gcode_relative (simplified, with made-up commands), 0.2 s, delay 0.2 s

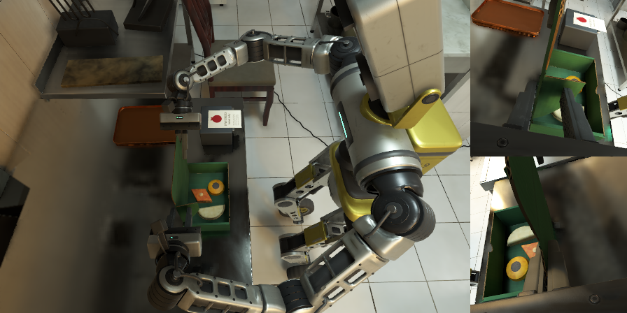R 514 -34 148, 1 82 -57, 100 -1 -1, 2. L 505 146 163, 1 -86 -50, -100 0 0, 30. Base. Camera 390 385 846, -3 -51 -86, -100 4 2

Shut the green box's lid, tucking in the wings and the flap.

T1 G91 G1 X0.0 Y0.0 Z0.0 A0.0 B0.0 C0.0 S0.0
T2 G91 G1 X3.7 Y-3.9 Z-0.5 A0.0 B0.0 C-0.6 S16.5
